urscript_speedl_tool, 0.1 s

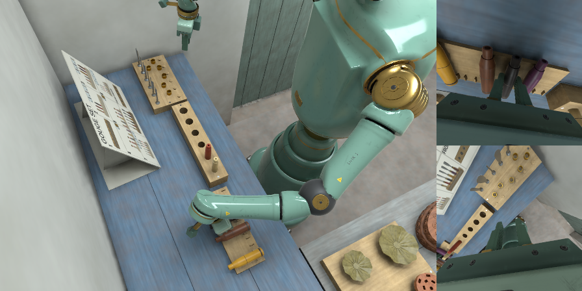R -66 797 912, -6 100 0, 14 1 99, 26. L 84 1016 346, 32 93 15, -43 1 90, 22. Base. Camera 1814, 5 85 52, 100 -6 0

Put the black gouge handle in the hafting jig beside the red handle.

speedl(in_tool([0.000, 0.000, 0.000, 0.00, 0.00, 0.00]), a=5) # right
rq_move(194) # right
speedl(in_tool([-0.055, 0.061, -0.132, -0.05, 0.39, 0.06]), a=5) # left
rq_move(255) # left
set_base([0.000, 0.000, 0.00])
